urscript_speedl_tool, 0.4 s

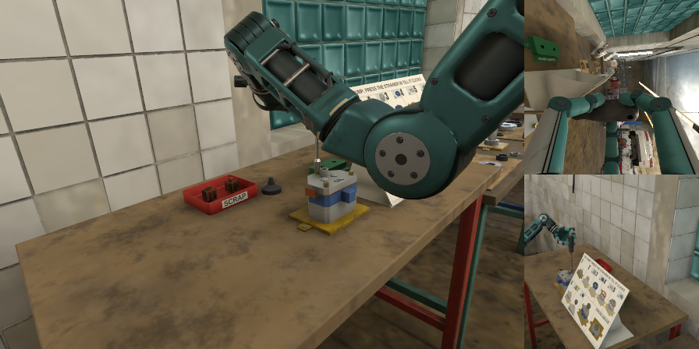R 98 55 688, 63 8 78, 49 -82 -31, 31, tips 0 -21 150, 18 11 150, -26 15 150. Base. Camera 346, -3 34 94, 100 8 0

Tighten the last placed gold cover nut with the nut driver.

speedl(in_tool([0.001, 0.002, 0.008, -0.59, -0.86, 0.10]), a=5)
rq_move(227)
set_thumb([0.000, 0.000, 0.000])
set_index([0.000, 0.000, 0.000])
set_middle([0.000, 0.000, 0.000])
set_base([0.000, 0.000, 0.000])
